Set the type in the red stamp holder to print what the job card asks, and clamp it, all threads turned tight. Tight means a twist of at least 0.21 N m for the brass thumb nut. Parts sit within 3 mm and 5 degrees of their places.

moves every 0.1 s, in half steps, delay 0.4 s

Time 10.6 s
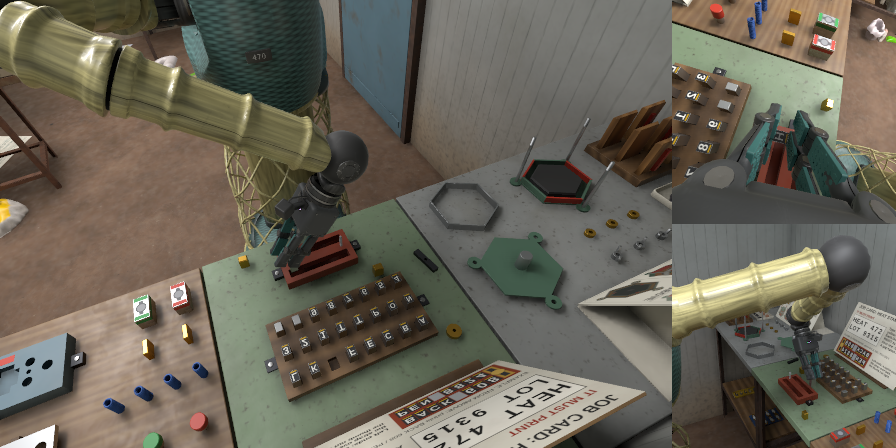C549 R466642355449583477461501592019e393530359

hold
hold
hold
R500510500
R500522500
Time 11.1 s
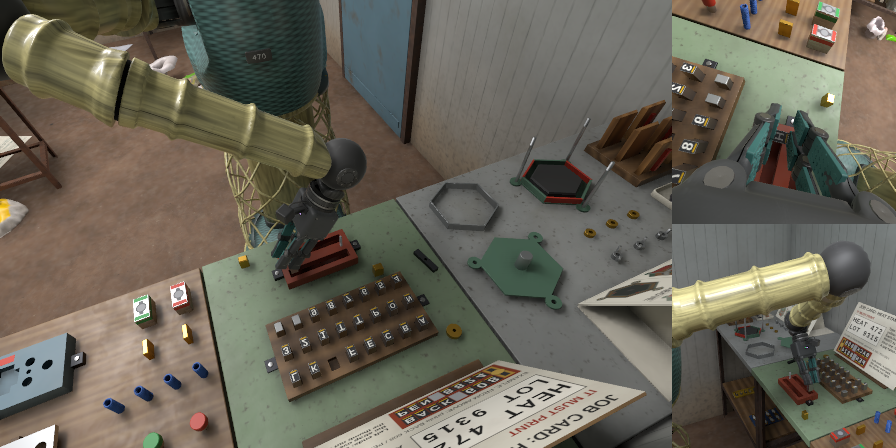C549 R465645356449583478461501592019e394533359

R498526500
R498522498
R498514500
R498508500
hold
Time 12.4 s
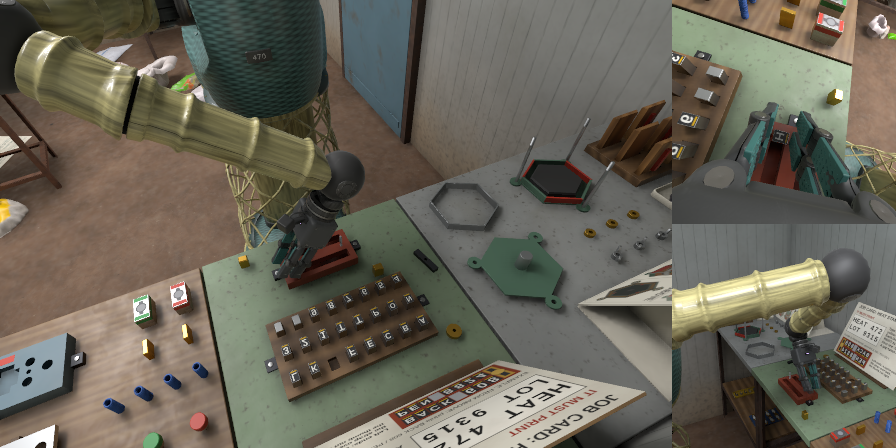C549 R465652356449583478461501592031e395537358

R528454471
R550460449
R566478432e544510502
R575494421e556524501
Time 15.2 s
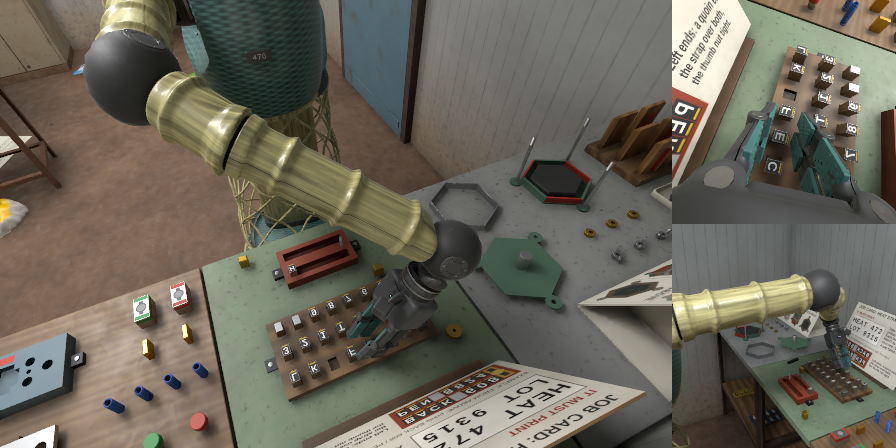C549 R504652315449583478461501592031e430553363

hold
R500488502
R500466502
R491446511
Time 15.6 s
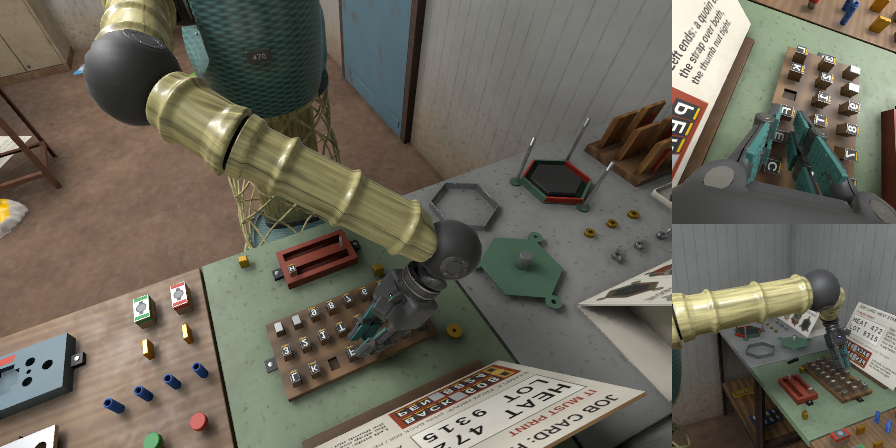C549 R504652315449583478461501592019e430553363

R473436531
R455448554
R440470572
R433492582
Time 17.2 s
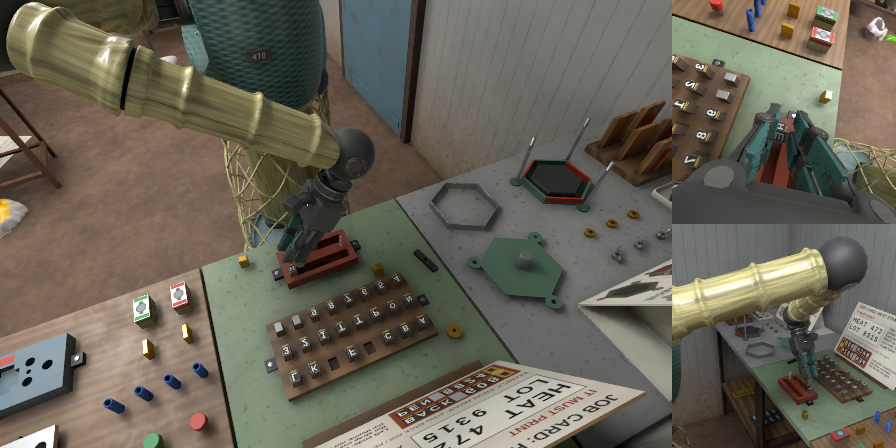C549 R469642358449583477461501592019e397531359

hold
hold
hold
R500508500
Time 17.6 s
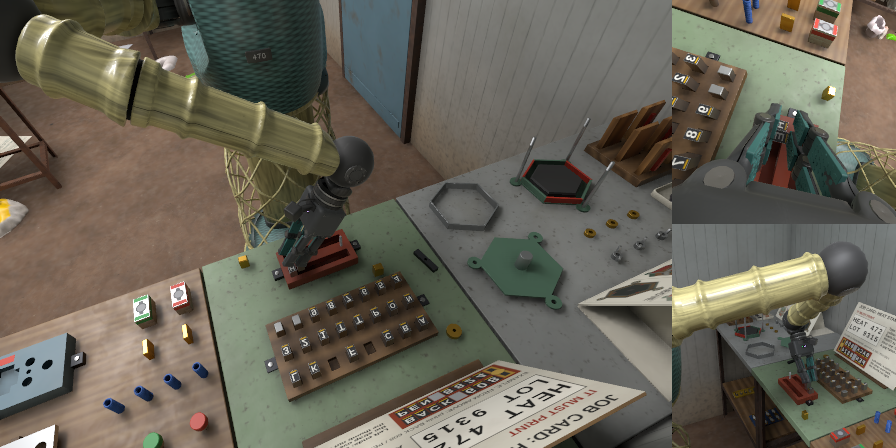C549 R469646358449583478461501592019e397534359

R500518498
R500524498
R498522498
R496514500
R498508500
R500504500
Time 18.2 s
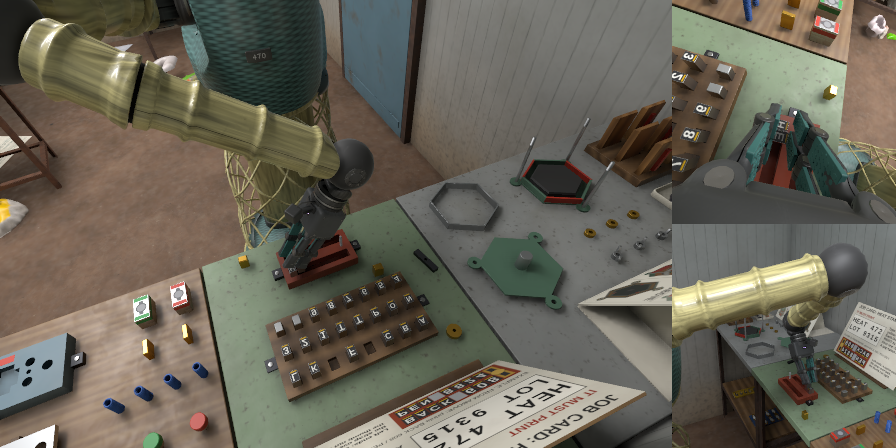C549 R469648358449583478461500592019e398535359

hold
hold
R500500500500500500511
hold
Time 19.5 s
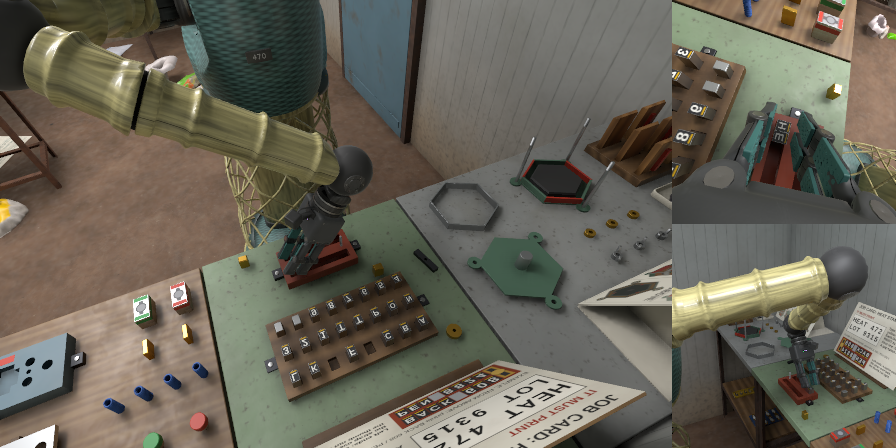C549 R468649357449583478461501592031e398535358

R596498449
R596500449
R596500449
R596500449
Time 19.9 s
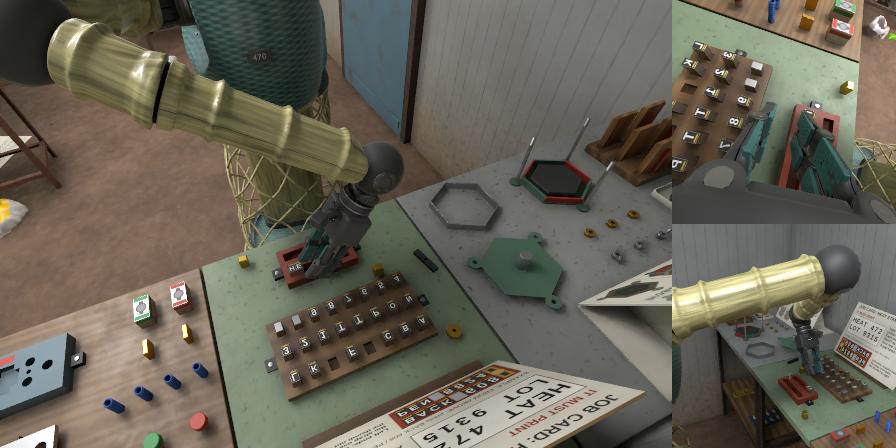C549 R483644350449583478461500592031e408536360

R596500451
R594502451
R584508456
R563512466
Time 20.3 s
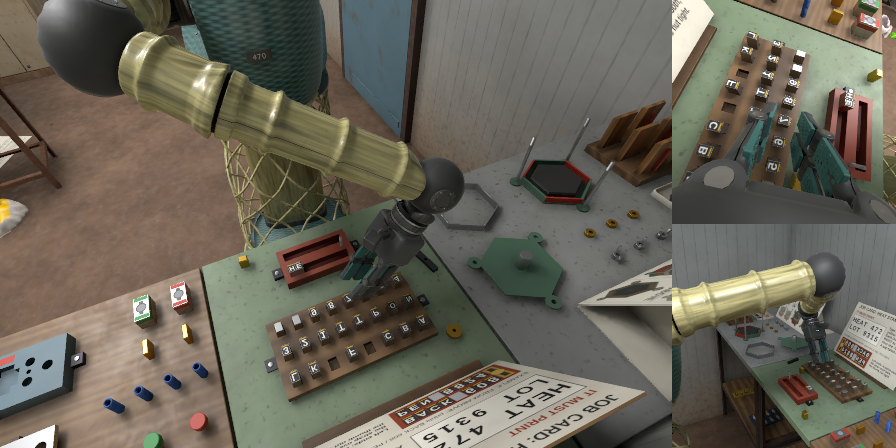C549 R504643338449583479461499592031e426543363

R534516481
R511512493
R502506498
hold
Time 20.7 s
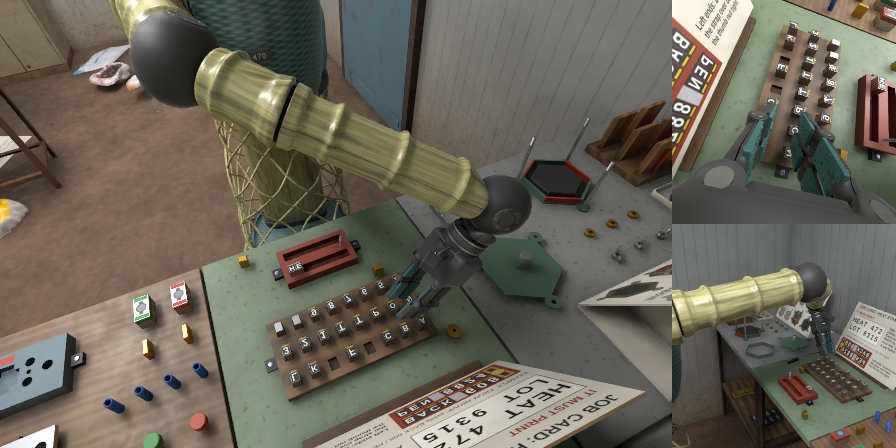C549 R524644328449583480462499592031e445552370

hold
hold
hold
R498512500
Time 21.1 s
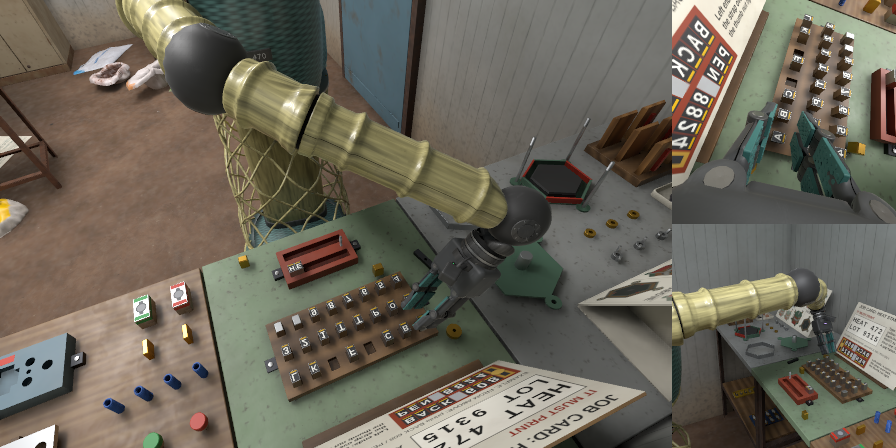C549 R529646325449583479461500592031e451557372

R498526500
R500526500
R500518500
R500508500
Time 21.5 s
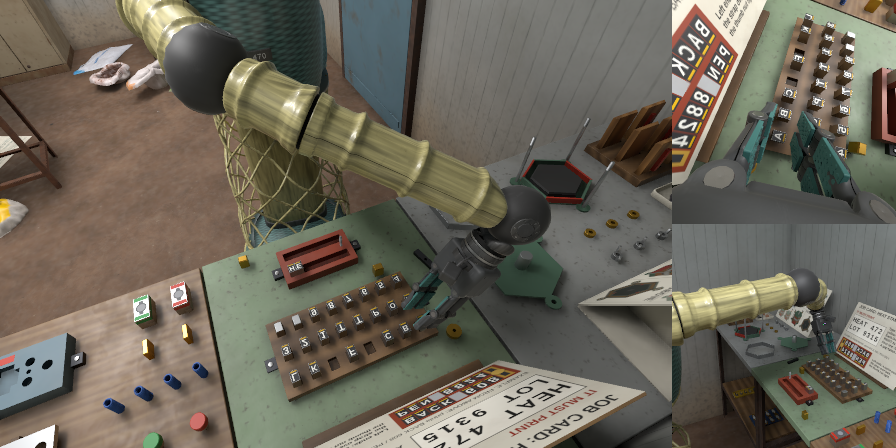C549 R529646326449583478461500592031e451556372

hold
hold
R500500500500500500478
hold
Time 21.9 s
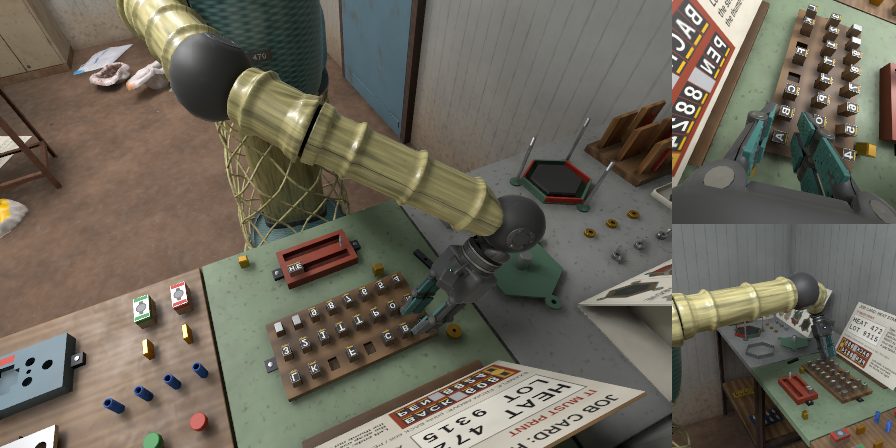C549 R528651325449583478461500592031e451560372

hold
hold
R500496502
R500476502
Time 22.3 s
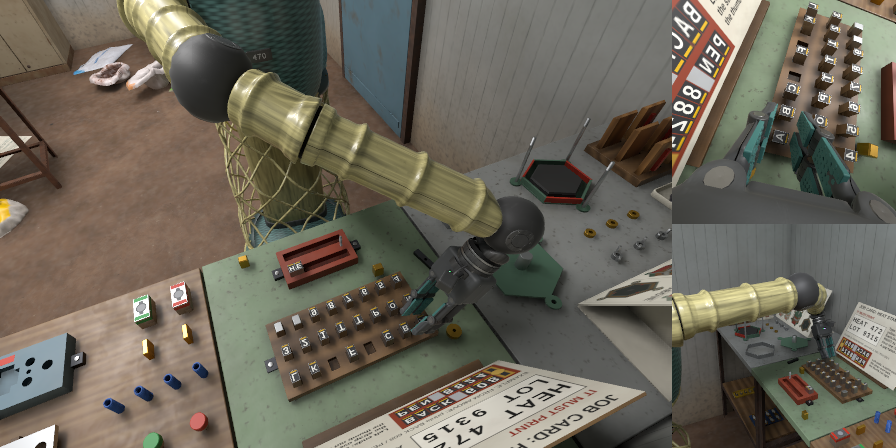C549 R528652325449583478461500592022e451560373

R498452502
R483428510
R462422522
R435440536
R416470550
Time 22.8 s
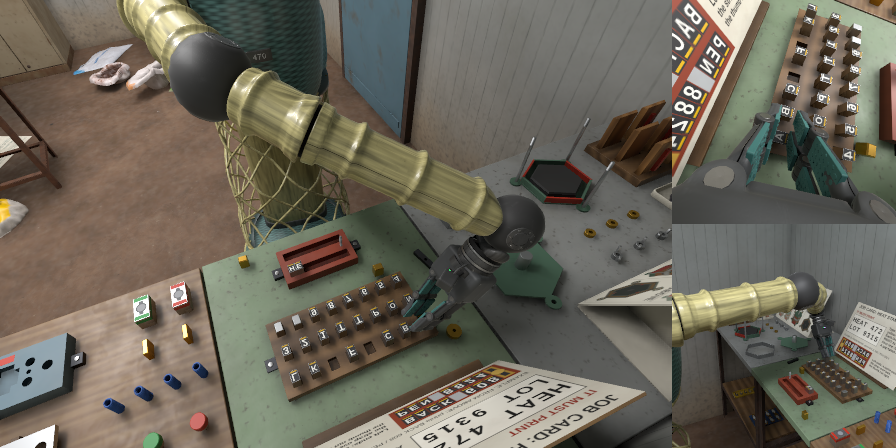C549 R528650325449583478461500592019e451559372

R407490555
R405498557
R405500559
R405500559
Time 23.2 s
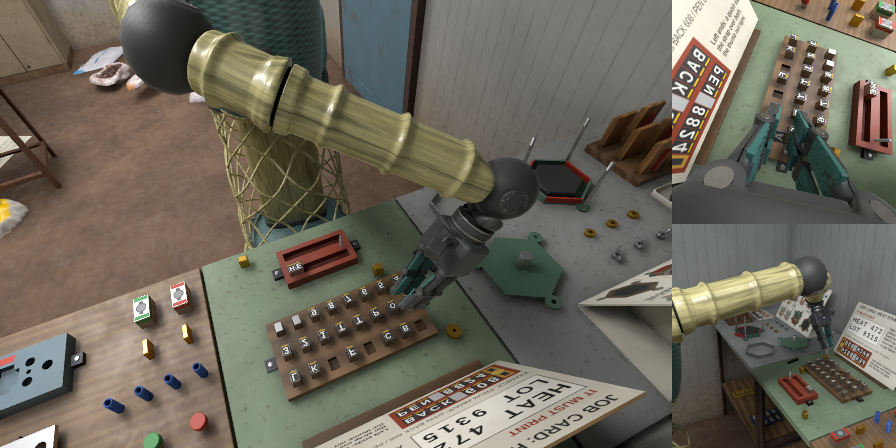C549 R521635330450583477460501592019e440544368

R403500557
R405502557
R411512554e431490490
R420524549e437502490
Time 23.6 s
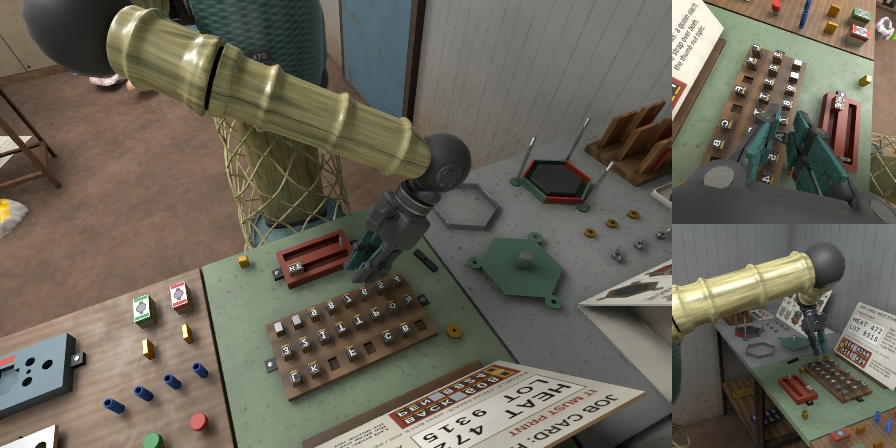C549 R500634343450583477460501592019e421535363

R447540533
R475548516
R493540507
R498526502
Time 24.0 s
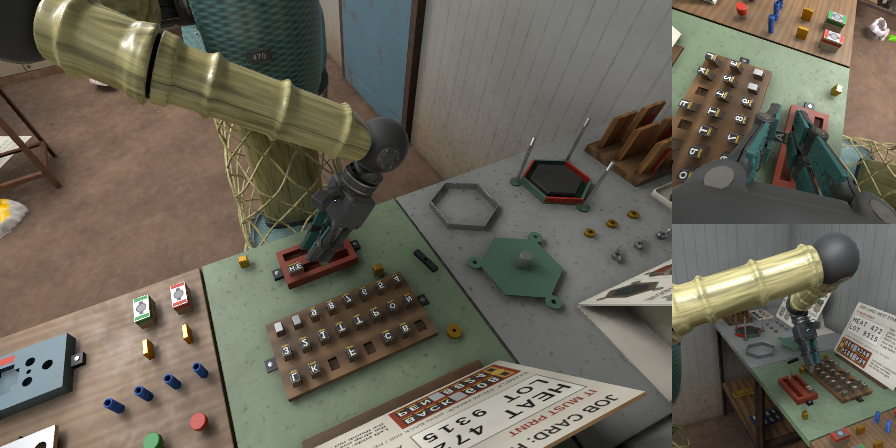C549 R480635355450583477460501592019e404529361

R498514502
hold
hold
hold
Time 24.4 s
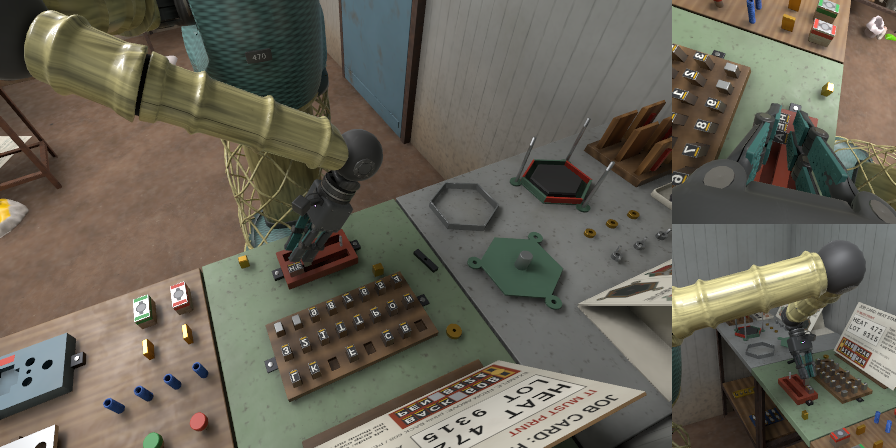C549 R472644359449583478461500592019e400533359

hold
hold
R502508500
R502518500
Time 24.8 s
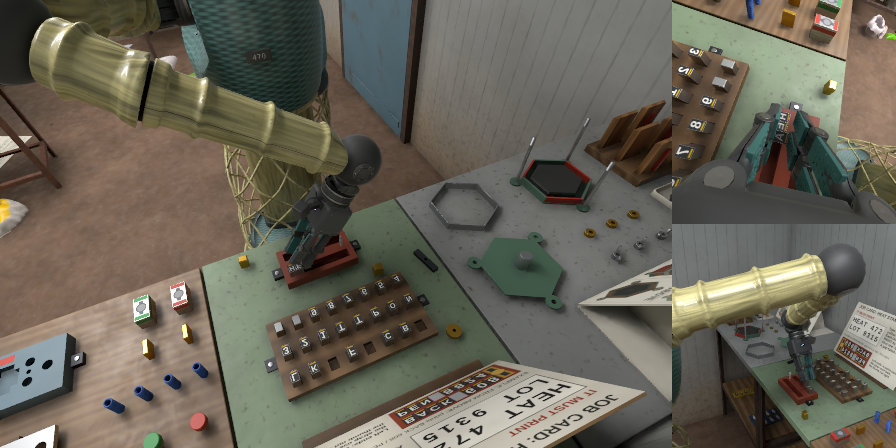C549 R472646359449583478461500592019e400535359

R500522500
R498520498
R496514498
R498510500
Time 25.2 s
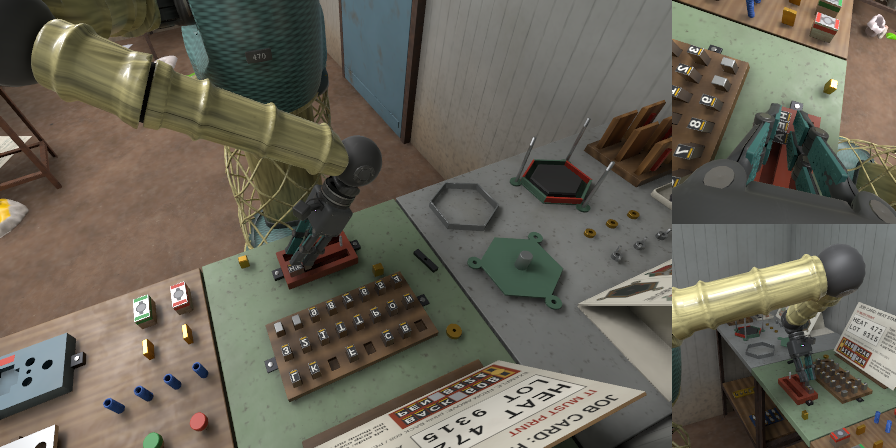C549 R472647359449583478461500592019e400535359

hold
hold
R498500500500500500511
hold
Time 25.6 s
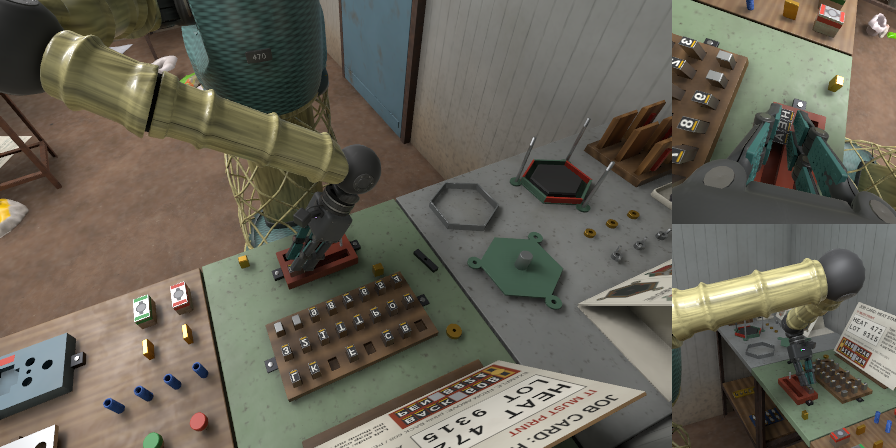C549 R472651359449583478461500592019e401538358

R500500500
hold
R502498500
R500482500
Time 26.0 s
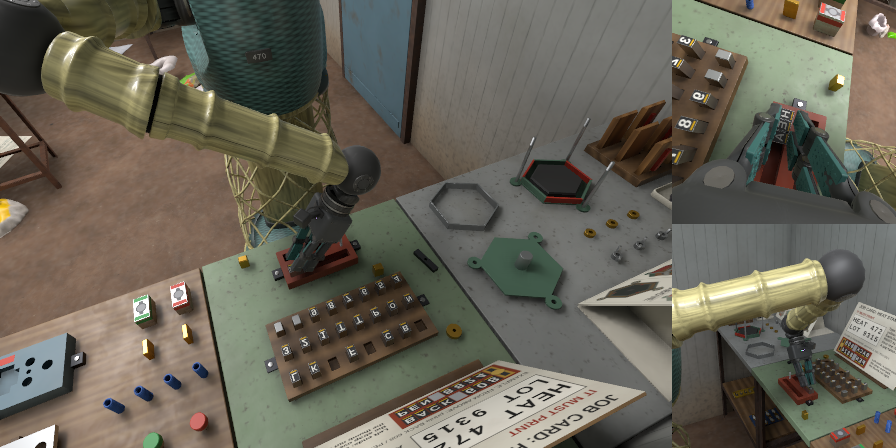C549 R472651359449583478461500592026e401538358

R502464498
R510464481
R522472458
R538484430e516508501
R546494413
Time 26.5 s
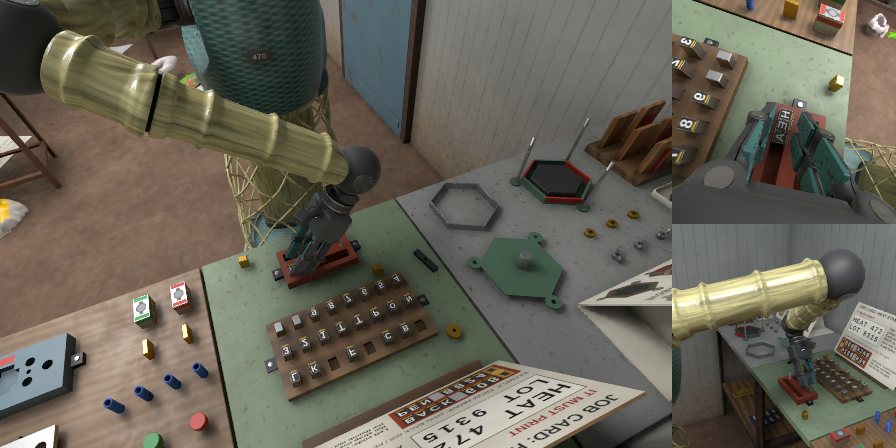C549 R472650359449583478461500592031e401537358

R550500405
R550500407
R547506415
R539510424
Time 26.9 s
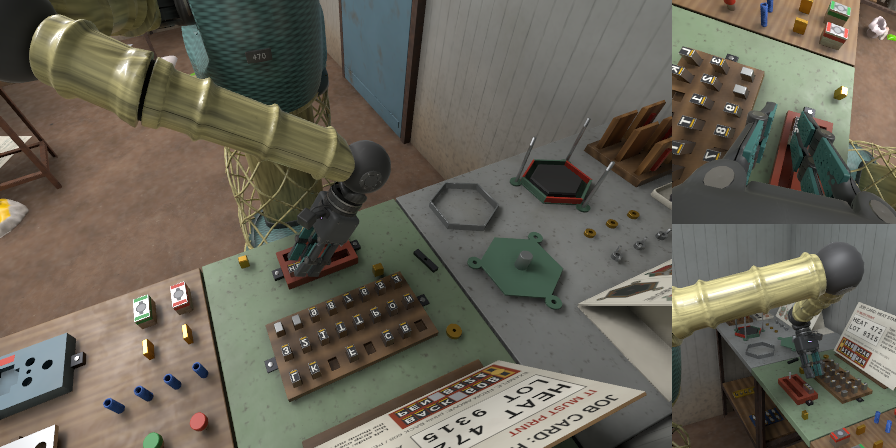C549 R476644350449583478461500592031e402535359

R524514452
R510516481
R503508494
hold
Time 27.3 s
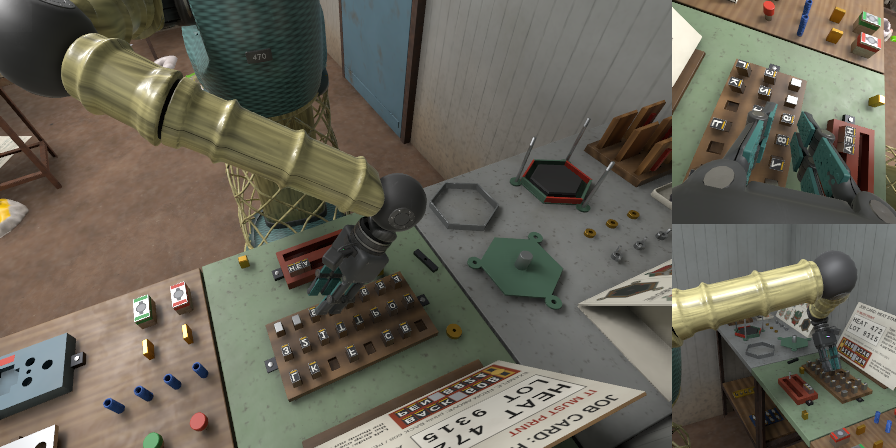C549 R487644330449583479462499592031e412540360

hold
hold
hold
R500514500
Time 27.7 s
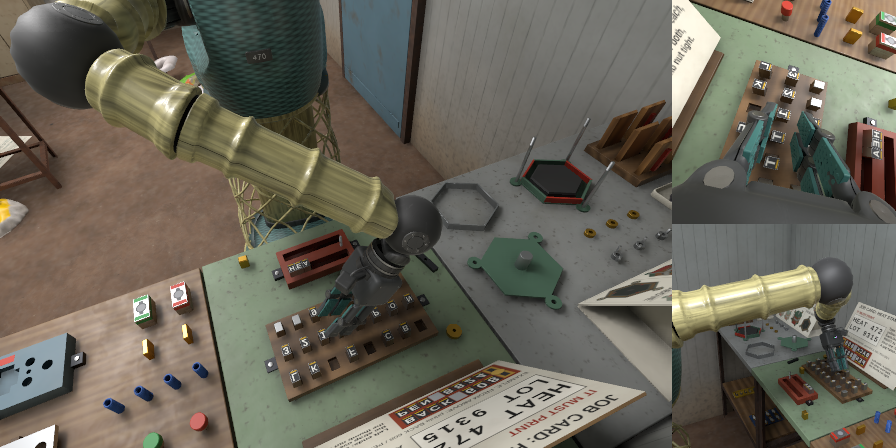C549 R491646323449583479461500592031e416544360

R498526500
R498526500
R500518500
hold
hold
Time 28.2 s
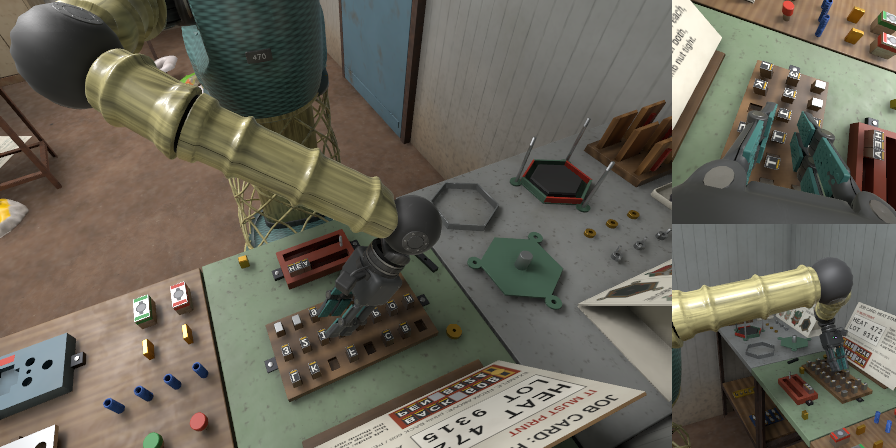C549 R491647323449583478461500592031e416545360

R500500500500500500478
hold
hold
hold
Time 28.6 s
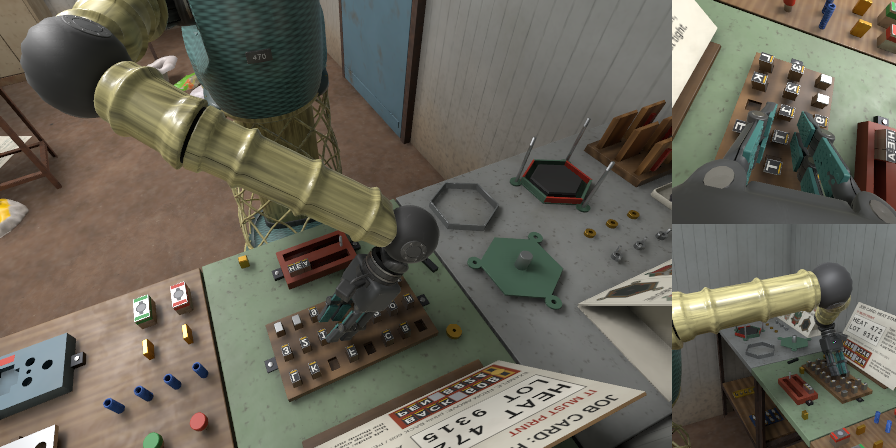C549 R490652323449583478461500592031e417547359

R500496502
R500476502
R498452502
R494430519
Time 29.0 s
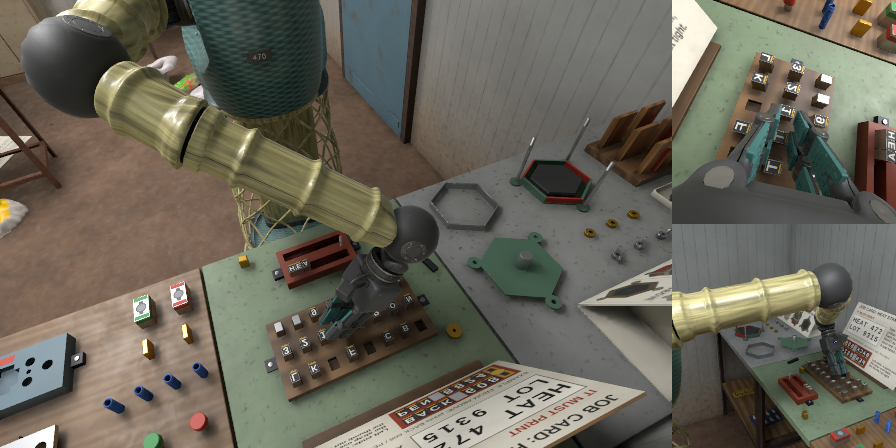C549 R490652323449583478461500592019e417547359

R485420537
R474440565e460452502
R466470589
R461490600
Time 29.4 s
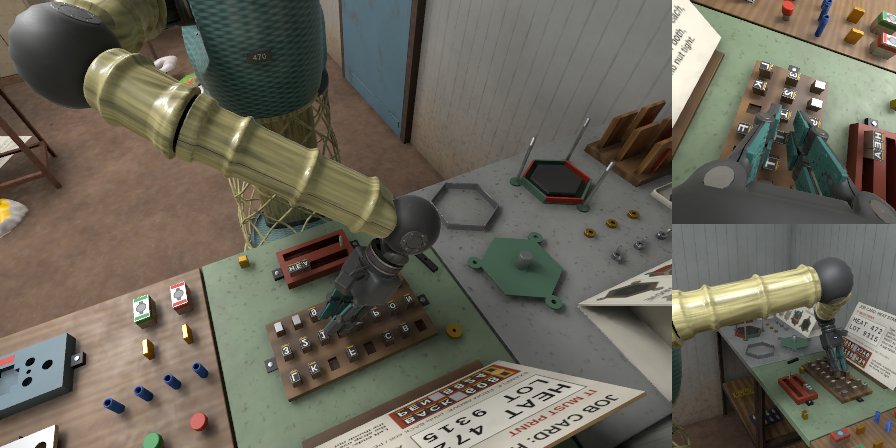C549 R490645324449583478461500592019e415544360

R461500602
R465512598
R468524587
R477538558
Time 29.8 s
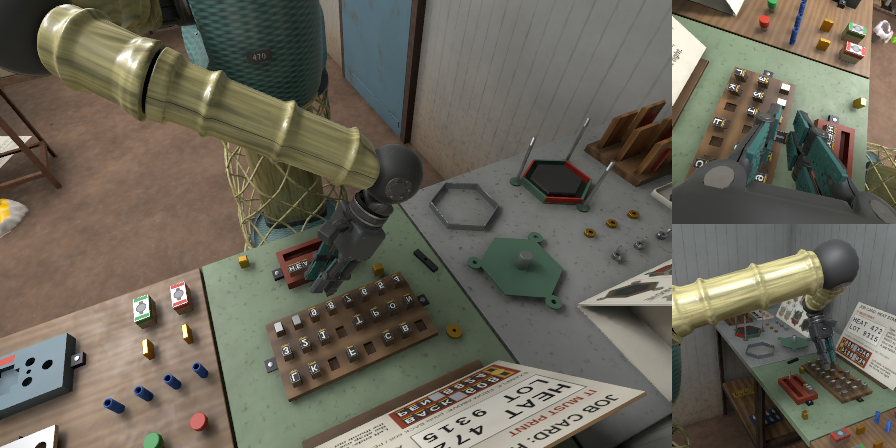C549 R484634339450583477460501592019e407533360

R490546527
R499542508e503532492
R500526500
R498514502
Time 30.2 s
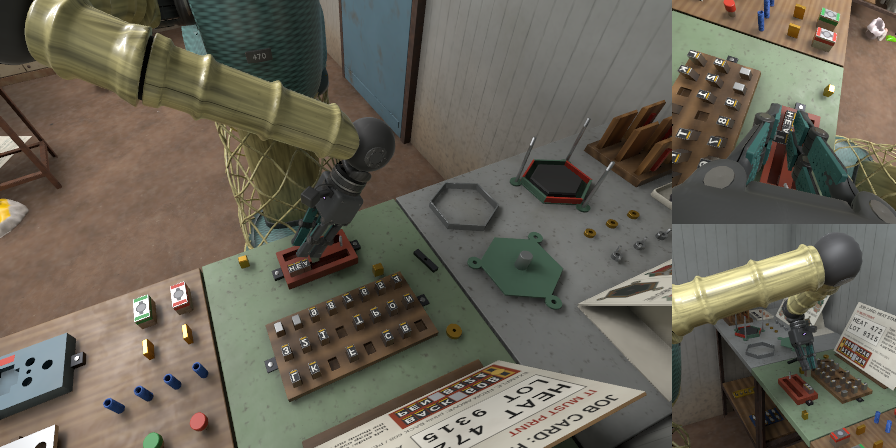C549 R476638359449583477460501592019e403529361

hold
hold
hold
hold
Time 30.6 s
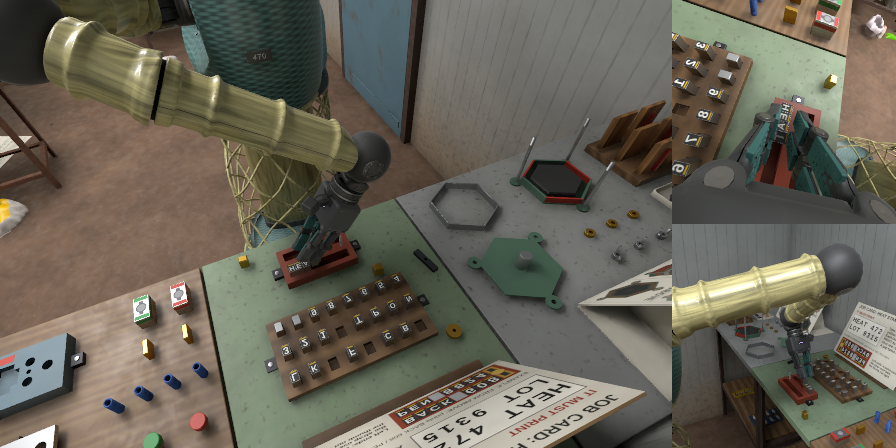C549 R476645361449583478461500592019e404535359

R500508500
R500518500
R500524500
R498522500
R498516500
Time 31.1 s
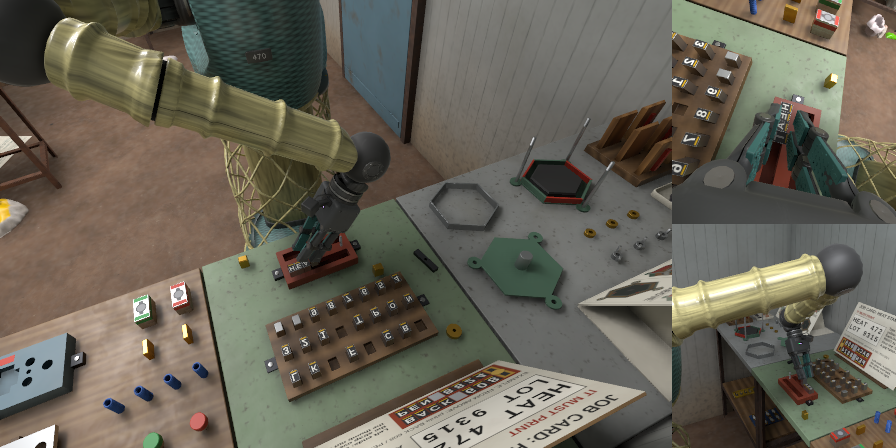C549 R476646361449583478461500592019e404535359

R498508500
hold
R500500500
hold
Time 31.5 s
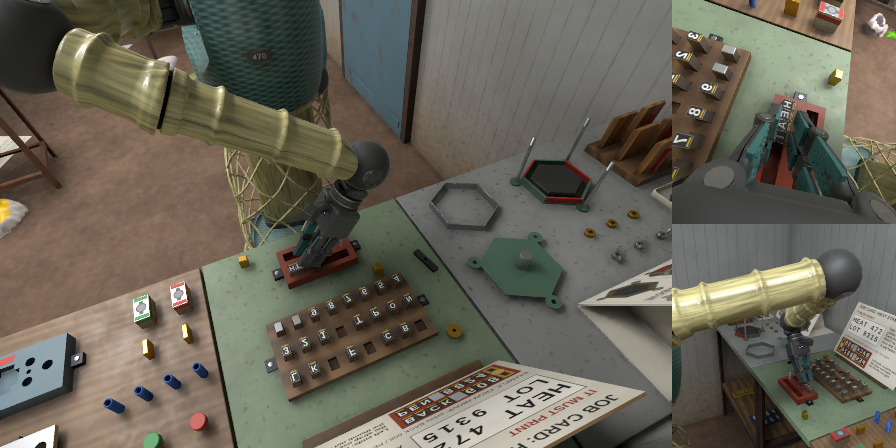C549 R475650361449583478461500592019e405538359

hold
R500500500500500500511
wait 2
R500500502
R500490500
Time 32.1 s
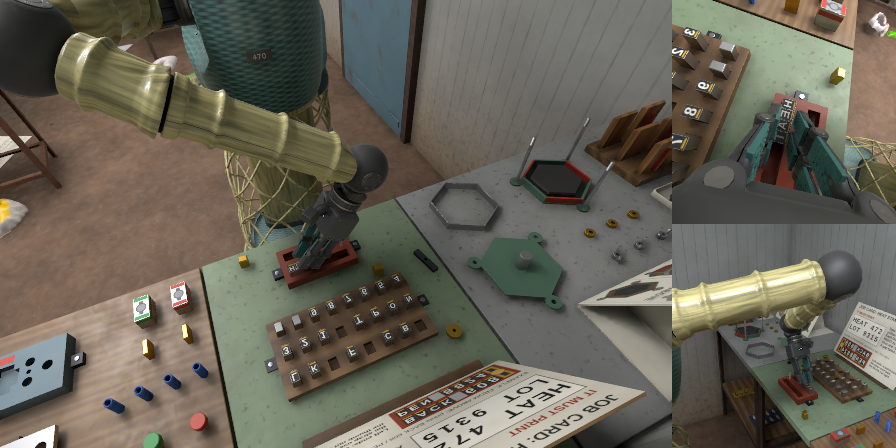C549 R475651360449583478461500592019e405539359

R500472498
R498460478498500502500
R491464447497500506500
R486478417497500508500
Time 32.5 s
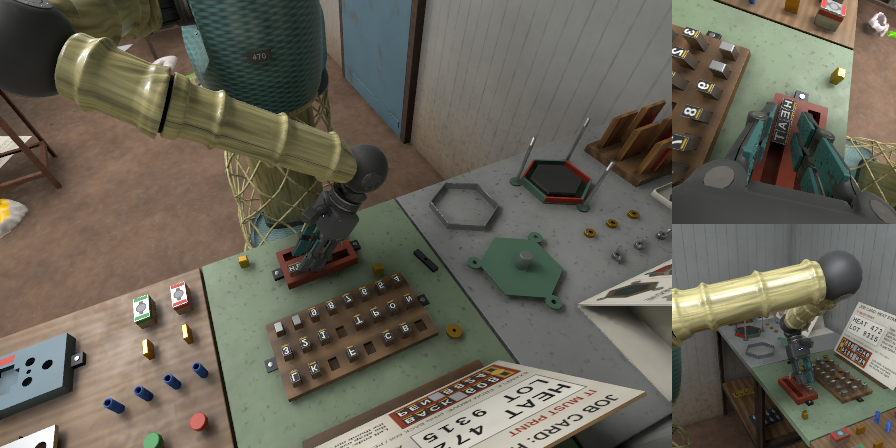C549 R475652360449583478461500592031e405539359

R485492399497500508500
R483500399497500506500e496512496
R484504407497500506500e500516496
R488510429497500506500e506516497
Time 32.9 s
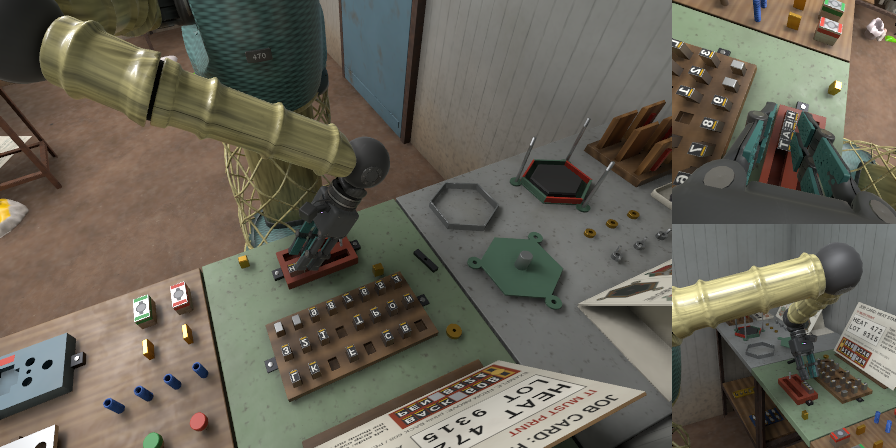C549 R474645355447582477461501592031e403534359

R494514460e508516497
R499512484496498502500
hold
hold
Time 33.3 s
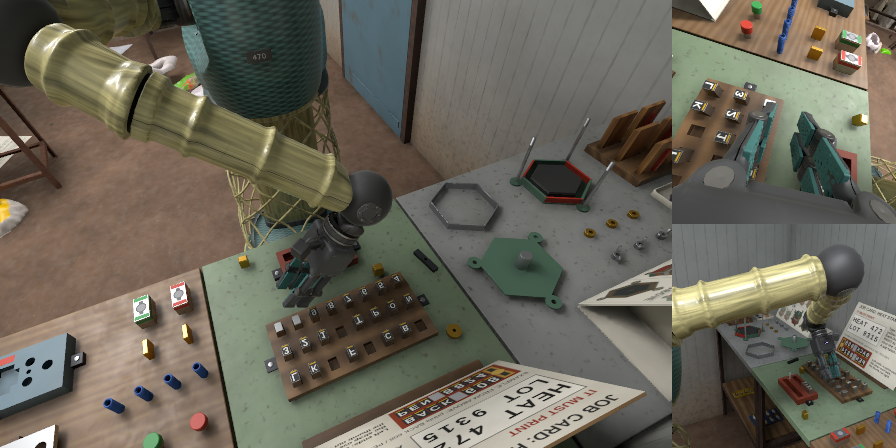C549 R471644333443578476462500592031e402536359

hold
hold
hold
R500506500
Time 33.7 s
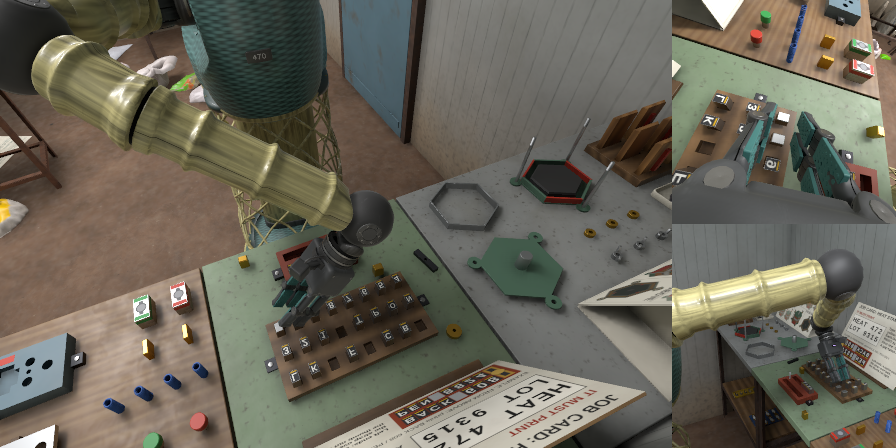C549 R470646328441577475461501592031e403538359

R500514500
R500520500
R500522500
R500520502
R500514502
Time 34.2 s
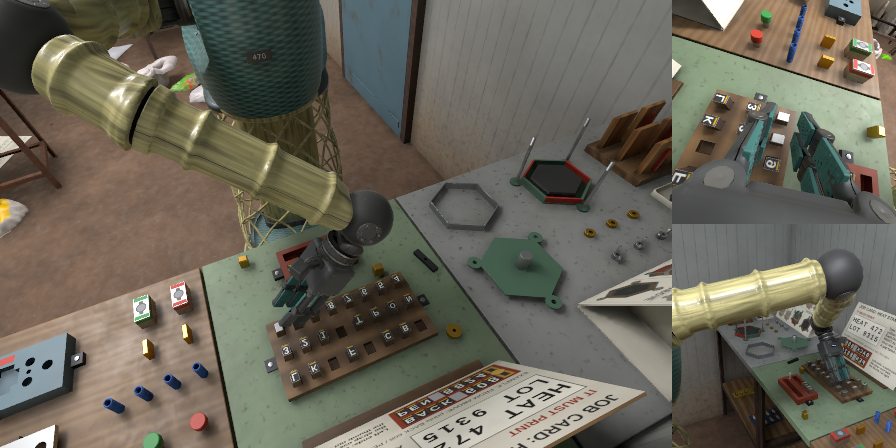C549 R470646328441577474461501592031e404538359

R500508500
hold
hold
R500500502500500500478
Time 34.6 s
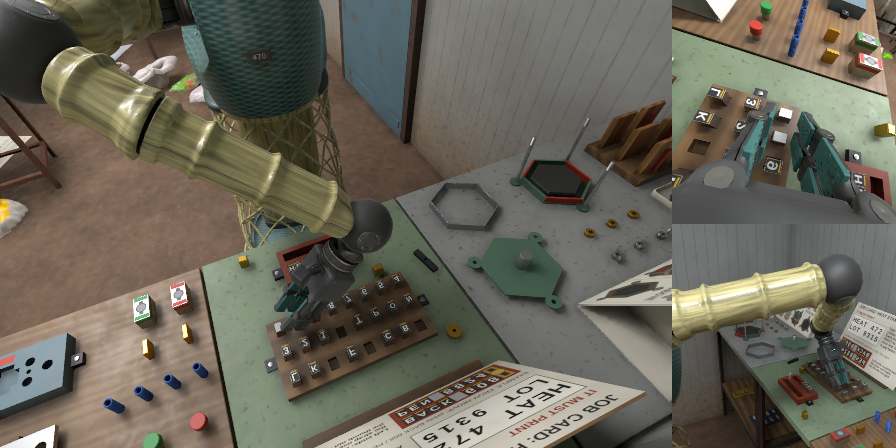C549 R470651328441577474461501592031e405541358

hold
hold
hold
R500496500
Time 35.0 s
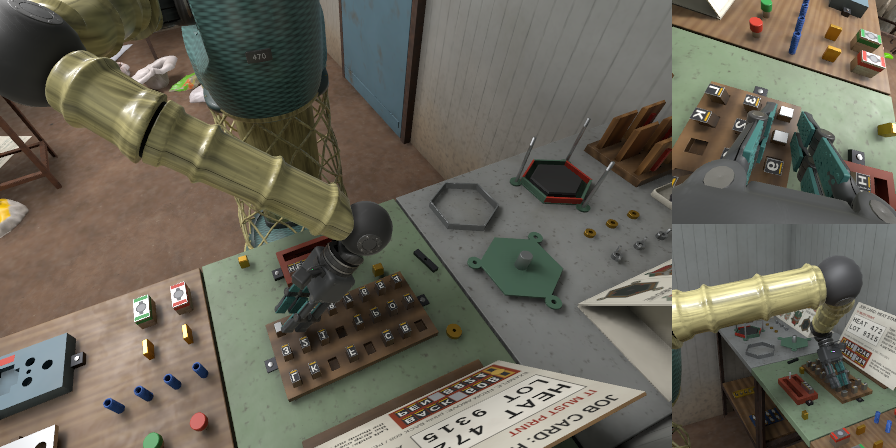C549 R470652328441577474461501592031e405542358

R500480500
R500460502
R503434506
R505416514
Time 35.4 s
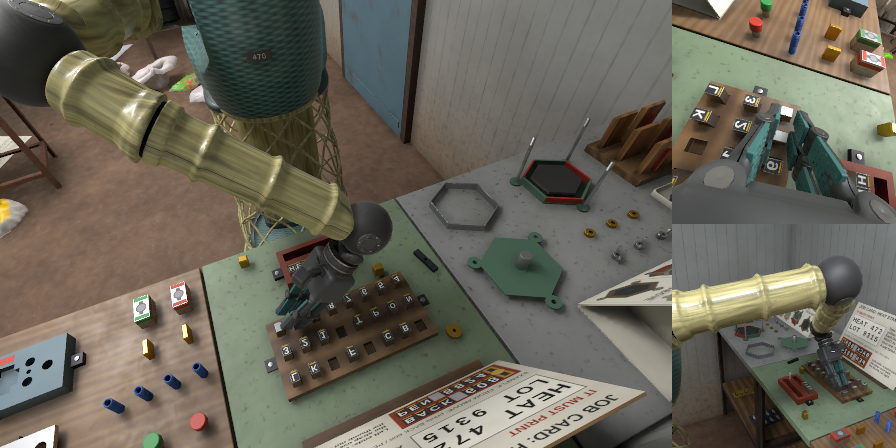C549 R470652328441577474461501592019e405542358

R512426539
R518450567
R526474584
R528492592e525494506
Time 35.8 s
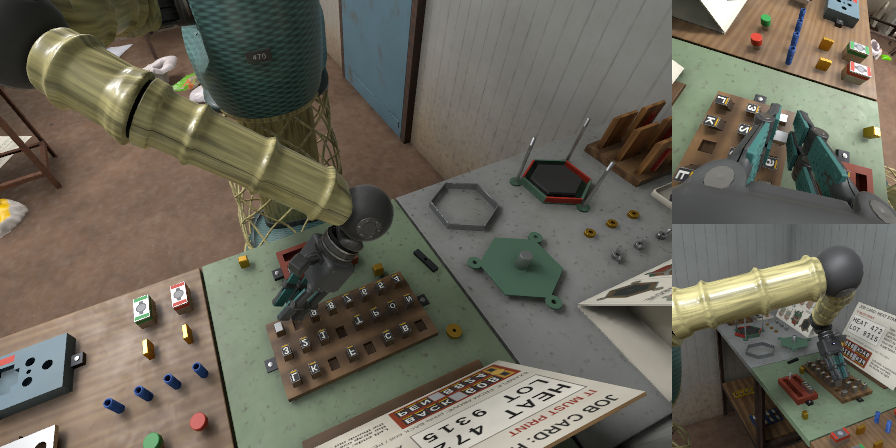C549 R470642329441577474461501592019e403536359

R529504594
R528512590
R522526570502502500500
R514540547
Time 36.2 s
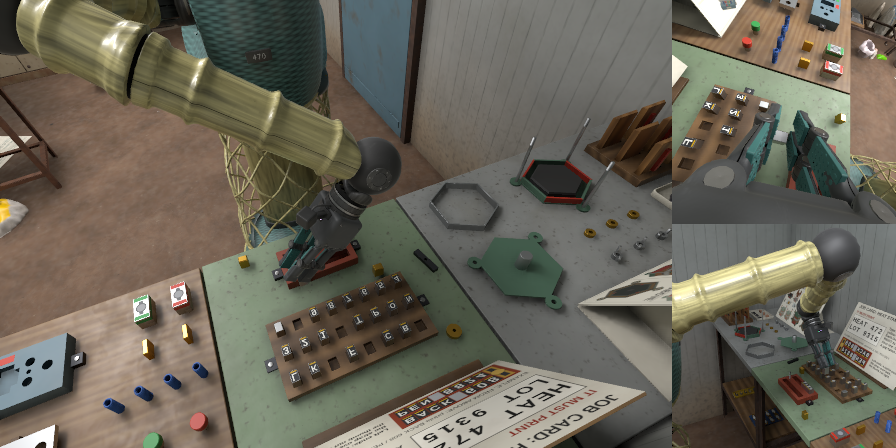C549 R474632344441577474461501592019e404527361

R506548522
R501550508
R500536502
R502522500
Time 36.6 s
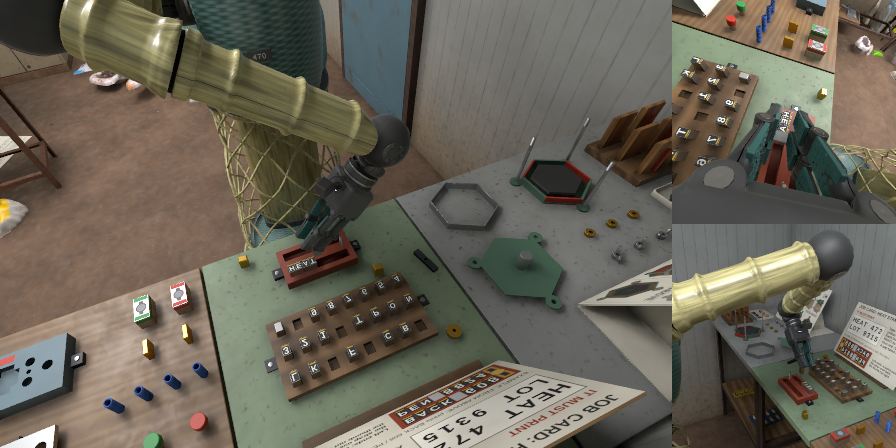C549 R480636361441577474461501592019e411528362

R500510500
hold
R500498500
hold
